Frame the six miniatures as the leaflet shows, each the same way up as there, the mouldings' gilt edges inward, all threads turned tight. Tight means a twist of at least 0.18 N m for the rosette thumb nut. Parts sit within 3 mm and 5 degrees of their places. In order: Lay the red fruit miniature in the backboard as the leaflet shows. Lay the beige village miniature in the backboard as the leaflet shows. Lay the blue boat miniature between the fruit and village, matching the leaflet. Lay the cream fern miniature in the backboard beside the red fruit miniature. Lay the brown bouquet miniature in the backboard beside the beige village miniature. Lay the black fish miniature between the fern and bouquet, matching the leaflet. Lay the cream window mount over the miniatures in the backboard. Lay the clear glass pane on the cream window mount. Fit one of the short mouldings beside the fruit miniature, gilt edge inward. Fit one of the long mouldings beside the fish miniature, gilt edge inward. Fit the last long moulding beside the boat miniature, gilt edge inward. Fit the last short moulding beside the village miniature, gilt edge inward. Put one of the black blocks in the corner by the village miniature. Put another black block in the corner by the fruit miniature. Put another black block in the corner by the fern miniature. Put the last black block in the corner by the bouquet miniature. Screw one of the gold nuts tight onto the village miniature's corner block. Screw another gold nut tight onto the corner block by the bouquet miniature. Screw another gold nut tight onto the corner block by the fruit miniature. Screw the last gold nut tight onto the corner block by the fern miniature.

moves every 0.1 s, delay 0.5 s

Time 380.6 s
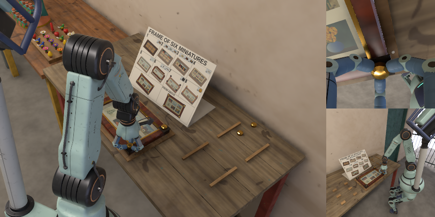C544 R472760461500600500488500401021t500481632i515509632m484508633e456622419

R500500500500445500500
R500500500500445500500t500500501m499501500
R500500500500444500500i501501501
R500500500500446500500
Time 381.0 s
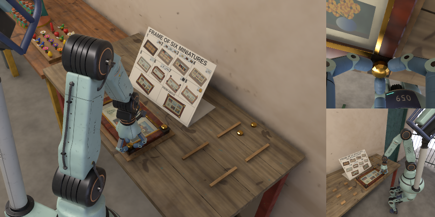C544 R472759461500600500549500413028t500477632i519511632m481510633e456622419

R500500500500446500500
R500500500500445500500
R500500500500445500500
R500500500500445500500
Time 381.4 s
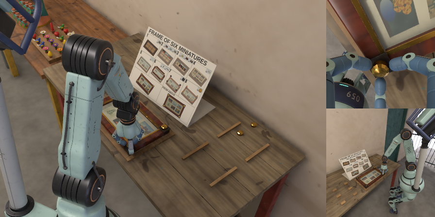C544 R472759461500600500598500478031t500476633i520511632m479511633e456622419

R500500500500446500500
R500500500501445500500
R500500500501445500500
R500500500500445500500
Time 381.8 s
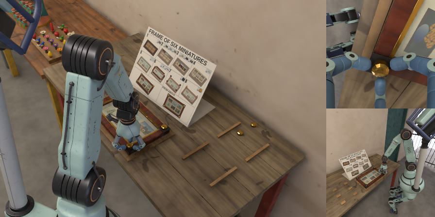C544 R472759461500600500582500557032t500476633i521512633m479512633e456622419

R500500500500445500500
R500500500500445500500
R500500500500445499500
R500500500500445499500
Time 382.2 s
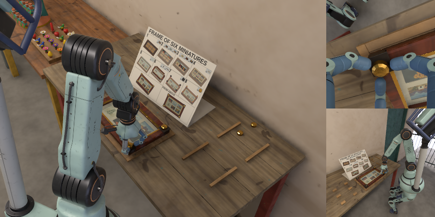C544 R472759461500600500514500599032t500476633i521512633m479512633e456622419

R500500500500446500500
R500500500500446500500
R500500500500445500500
R500500500500445500500
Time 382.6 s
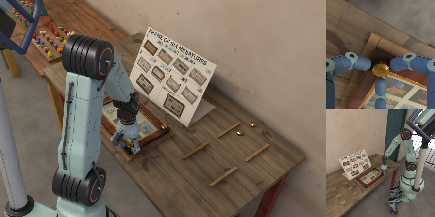C544 R472759461500600500435500576032t500476633i521512633m479512633e456622419

R500501500501445500500
R500501500501446500500
R500501500500454500500
R500501500500463500500
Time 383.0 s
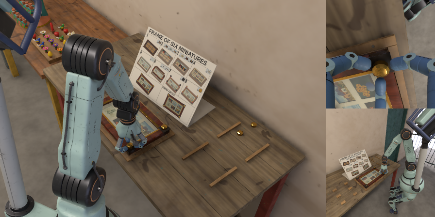C544 R472759461500600500400500505032t500476633i521512633m479512633e456622419

R500501500500478500500
hold
hold
Rt500506500i496497500m504498500
